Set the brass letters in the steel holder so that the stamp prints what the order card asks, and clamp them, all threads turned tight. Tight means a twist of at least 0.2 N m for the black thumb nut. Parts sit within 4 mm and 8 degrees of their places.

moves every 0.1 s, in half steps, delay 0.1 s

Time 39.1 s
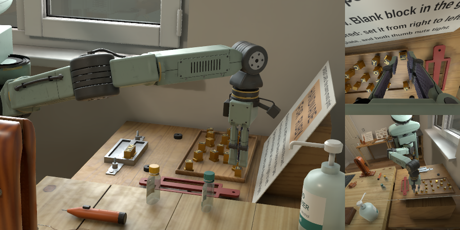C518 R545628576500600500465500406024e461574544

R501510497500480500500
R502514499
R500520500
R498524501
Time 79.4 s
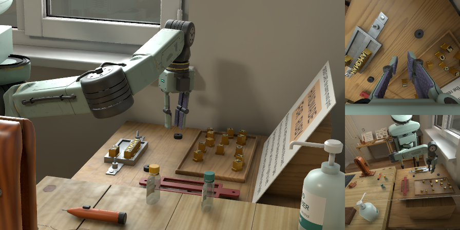C518 R508625629499600500584501554024e469582550

R607500553501410497500
R610502553501410497500
R607504553501412497500
R598508546501420497500
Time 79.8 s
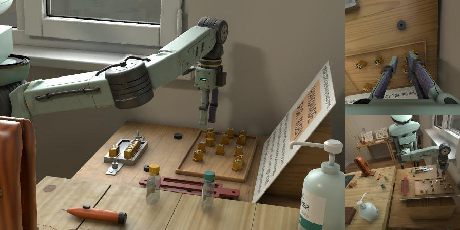C518 R530624640499600500535500594024e479583568

R579514538501436497500
R548516524501460494500
R524516511501480494500
R507510503501494497500
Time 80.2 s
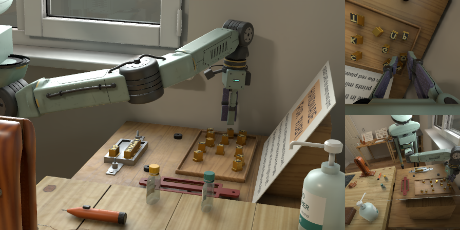C518 R546627648499600500490500599024e484586586

R500504500
hold
hold
R498510501
